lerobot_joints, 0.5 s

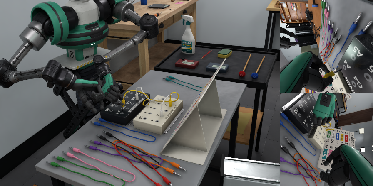R joints -6 58 17 111 93 -67 -90, 458 -350 988, 57 -4 -82, 8 100 0, 8, tips 15 30 124, 16 63 125, 6 44 74, -10 40 66, -21 39 60. L joints 80 -1 -112 102 13 -78 36, 397 -156 905, 71 30 -64, -34 94 7, 2, tips 16 -35 124, 16 -59 125, 7 -45 63, -10 -43 56, -22 -42 51. Torso joints 312. Base. Camera 1230 -990 1550, -58 67 -46, 78 63 -7
{"right_j1.pos": -6.1, "right_j2.pos": 58.2, "right_j3.pos": 16.7, "right_j4.pos": 110.9, "right_j5.pos": 92.7, "right_j6.pos": -66.6, "right_j7.pos": -89.9, "right_grip.pos": 9, "right_thumb_x.pos": 14.9, "right_thumb_y.pos": 30.1, "right_thumb_z.pos": 124.4, "right_index_x.pos": 15.7, "right_index_y.pos": 63.0, "right_index_z.pos": 125.1, "right_middle_x.pos": 6.3, "right_middle_y.pos": 43.7, "right_middle_z.pos": 74.2, "right_ring_x.pos": -10.1, "right_ring_y.pos": 40.0, "right_ring_z.pos": 66.2, "right_little_x.pos": -21.3, "right_little_y.pos": 39.0, "right_little_z.pos": 59.9, "left_j1.pos": 79.8, "left_j2.pos": -1.2, "left_j3.pos": -111.8, "left_j4.pos": 102.4, "left_j5.pos": 12.6, "left_j6.pos": -77.8, "left_j7.pos": 36.1, "left_grip.pos": 2, "left_thumb_x.pos": 15.9, "left_thumb_y.pos": -35.1, "left_thumb_z.pos": 124.1, "left_index_x.pos": 15.8, "left_index_y.pos": -58.6, "left_index_z.pos": 124.9, "left_middle_x.pos": 6.9, "left_middle_y.pos": -45.1, "left_middle_z.pos": 62.7, "left_ring_x.pos": -9.9, "left_ring_y.pos": -42.8, "left_ring_z.pos": 55.8, "left_little_x.pos": -21.9, "left_little_y.pos": -41.5, "left_little_z.pos": 51.2, "t1.pos": 312.2, "forward.pos": 0.0, "left.pos": 0.0, "turn_left.pos": 0.0}

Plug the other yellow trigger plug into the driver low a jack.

{"right_j1.pos": -6.1, "right_j2.pos": 58.2, "right_j3.pos": 16.7, "right_j4.pos": 110.9, "right_j5.pos": 92.8, "right_j6.pos": -66.6, "right_j7.pos": -89.9, "right_grip.pos": 8, "right_thumb_x.pos": 15.2, "right_thumb_y.pos": 30.7, "right_thumb_z.pos": 124.1, "right_index_x.pos": 15.5, "right_index_y.pos": 63.5, "right_index_z.pos": 125.1, "right_middle_x.pos": 5.5, "right_middle_y.pos": 43.7, "right_middle_z.pos": 74.2, "right_ring_x.pos": -10.4, "right_ring_y.pos": 40.2, "right_ring_z.pos": 65.6, "right_little_x.pos": -21.0, "right_little_y.pos": 39.0, "right_little_z.pos": 60.3, "left_j1.pos": 78.4, "left_j2.pos": -1.6, "left_j3.pos": -112.9, "left_j4.pos": 101.0, "left_j5.pos": 11.2, "left_j6.pos": -77.0, "left_j7.pos": 36.7, "left_grip.pos": 0, "left_thumb_x.pos": 17.4, "left_thumb_y.pos": -48.8, "left_thumb_z.pos": 119.5, "left_index_x.pos": 17.5, "left_index_y.pos": -46.1, "left_index_z.pos": 120.8, "left_middle_x.pos": 6.9, "left_middle_y.pos": -44.6, "left_middle_z.pos": 62.9, "left_ring_x.pos": -10.0, "left_ring_y.pos": -42.2, "left_ring_z.pos": 56.0, "left_little_x.pos": -21.5, "left_little_y.pos": -41.5, "left_little_z.pos": 51.3, "t1.pos": 312.2, "forward.pos": 0.0, "left.pos": 0.1, "turn_left.pos": 0.0}
